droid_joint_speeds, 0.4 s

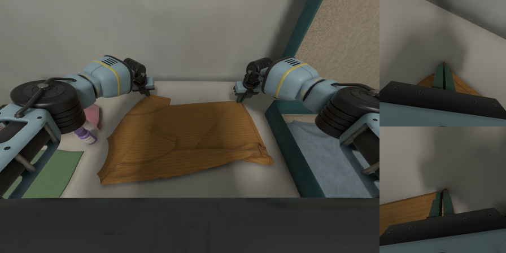R joints 109 25 -94 47 -95 68 -160, 706 -272 16, 20 1 -98, 6 -100 0, 5. L joints 111 14 -107 36 -93 54 -144, 762 240 17, 40 6 -91, 16 -99 0, 2. Torso joints 398. Base. Head 0 54. Camera 188 0 493, 58 0 -81, 0 -100 0

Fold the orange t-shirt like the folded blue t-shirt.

[0.00, -0.01, 0.01, -0.03, 0.01, 0.01, -0.02, 1.00, -0.01, -0.01, 0.01, -0.03, 0.01, 0.01, -0.02, 1.00, 0.000, 0.000, 0.000, 0.000, 0.00, 0.00]
